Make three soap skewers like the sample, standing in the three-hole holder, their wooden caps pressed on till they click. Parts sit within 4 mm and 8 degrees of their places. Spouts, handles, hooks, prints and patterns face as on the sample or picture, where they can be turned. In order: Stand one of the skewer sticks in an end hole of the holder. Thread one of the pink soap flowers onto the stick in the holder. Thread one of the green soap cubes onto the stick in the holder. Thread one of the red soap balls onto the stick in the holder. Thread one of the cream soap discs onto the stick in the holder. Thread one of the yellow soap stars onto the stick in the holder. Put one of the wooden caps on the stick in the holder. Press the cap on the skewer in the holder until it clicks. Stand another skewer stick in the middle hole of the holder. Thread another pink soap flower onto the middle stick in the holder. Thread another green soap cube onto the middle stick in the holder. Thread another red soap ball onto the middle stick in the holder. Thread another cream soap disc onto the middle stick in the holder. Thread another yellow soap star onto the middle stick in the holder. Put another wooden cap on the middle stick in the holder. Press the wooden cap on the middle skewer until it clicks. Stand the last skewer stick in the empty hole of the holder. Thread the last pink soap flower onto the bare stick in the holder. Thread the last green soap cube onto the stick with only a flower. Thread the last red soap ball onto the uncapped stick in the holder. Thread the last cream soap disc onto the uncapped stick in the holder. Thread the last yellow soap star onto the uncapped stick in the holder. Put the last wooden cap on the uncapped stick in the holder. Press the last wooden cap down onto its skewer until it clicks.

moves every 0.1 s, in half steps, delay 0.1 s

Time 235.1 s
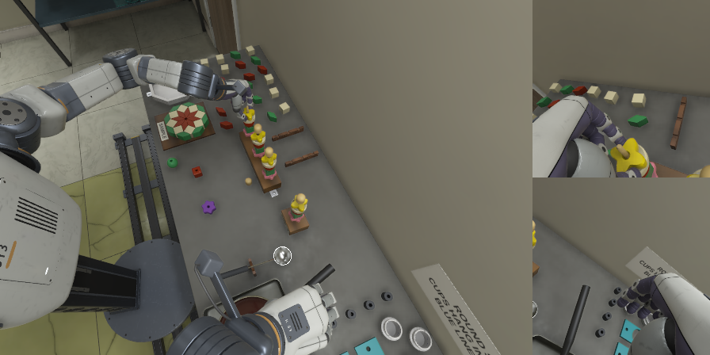C564 R509622251500600500593500537070t515505624i521589626m504590626r488590621l472592608e451595168 L484652383524597489459500409014t516476625i515436626m506456567r490459560l478459554e395633408

Lt500498499i500503499
L500502500t501500500i500501500
Lt501502500i500498500
L500498500t501504500i500495500
L500480500t500510500i500487500m500500502r500500502l500500501
L497456500t499508500r500501503
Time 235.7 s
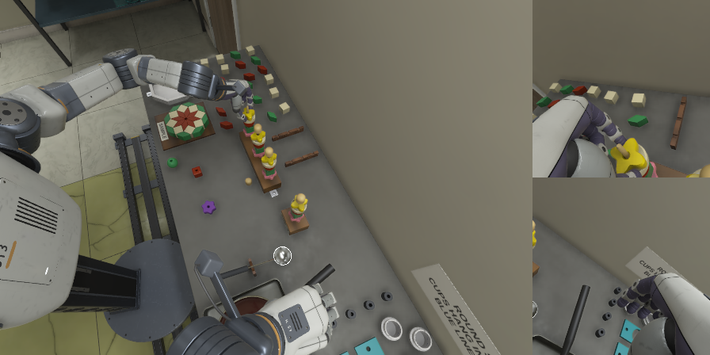C564 R509622250500600500593500537070t515505624i521589626m504590626r488590621l472592608e451595168 L484652383524597489459500409018t516478624i515434626m506456567r490459560l478459554e395633408

L486440495500500497500t499503500m500500502r500502503l500500502e503476508
L468436490498500496500m500500505r500501503
L438454479497500494500l500500502
L415480469495500490500i500501500m500500504r500500502
L421518453494500486500r500500502l500500502
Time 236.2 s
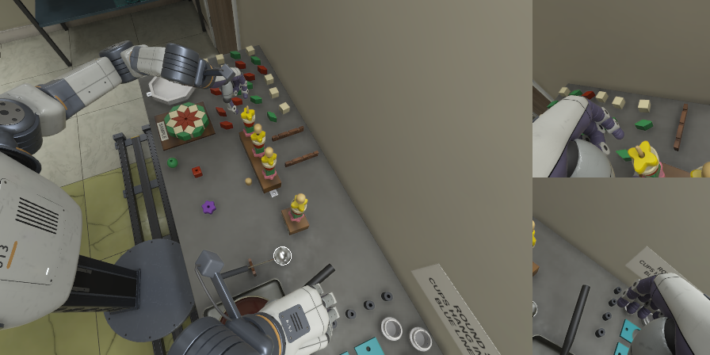C564 R509622250500600500593500537070t515505624i521589626m504590626r488590621l472592608e451595168 L477640381526596488459500409030t515484624i515422626m506456573r490460564l478459556e394628410

L447546439492500485500l501502503
L485568430494500486500
L514578431494498489500l500501501
L531584433494498489500e531556469
L535582437494500489500
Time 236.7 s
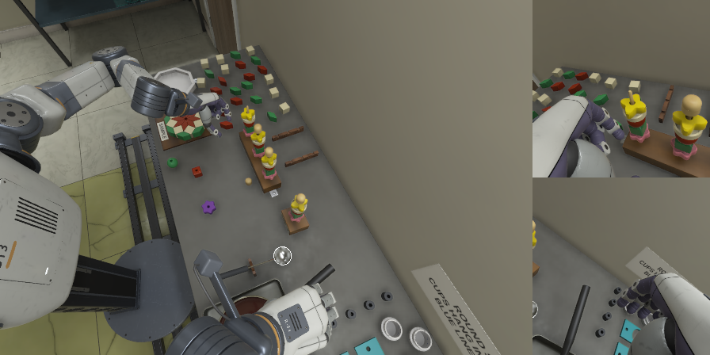C564 R509622250500600500593500537070t515505624i521589626m504590626r488590621l472592608e451595168 L468651366538591484460500409029t515484624i515423626m506456574r490460566l479461559e388635410

L537582439495500490500
L538582440495500490500
L539580439495498488500
L537574444497498489500
L529560453497500492500e518538465
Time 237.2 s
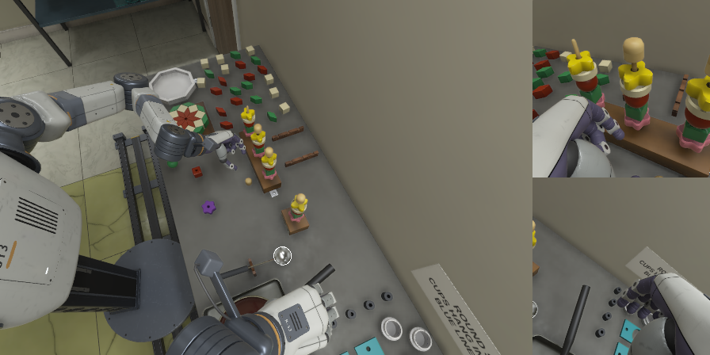C564 R509622251500600500593500537070t515505624i521589626m504590626r488590621l472592608e451595168 L478671350546587480460500408029t515484624i515423626m506456574r490460566l478461559e395650400

L518542468497500494500e512522478
L509522484498500496500
hold
hold
hold
